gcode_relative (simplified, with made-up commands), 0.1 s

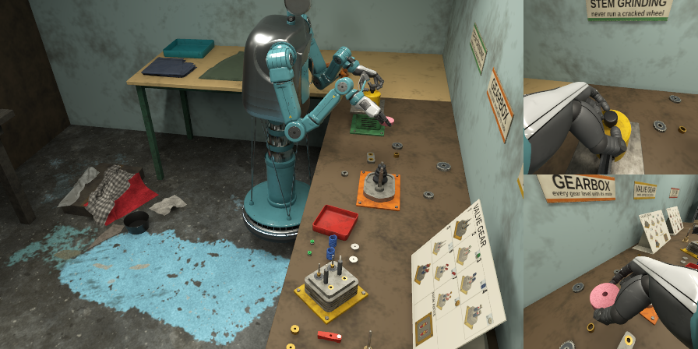R 517 -302 195, 63 31 -71, 43 -90 -1, 34, tips 15 13 124, 14 79 125, 6 45 62. L 455 -10 185, 31 -58 -75, -88 -47 0, 23, tips 17 -21 106, 16 -73 107, 6 -44 74. Base. Camera 458 -1973 1086, -23 78 -58, 97 24 -5

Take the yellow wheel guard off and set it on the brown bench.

T1 G91 G1 X0.0 Y0.0 Z0.0 A0.0 B0.0 C0.0 S19.3
T2 G91 G1 X0.2 Y0.0 Z0.4 A0.0 B0.0 C0.0 S21.6
T2 M100 (thumb) 0.4 -3.2 -0.2
T2 M100 (index) 0.6 2.5 0.0
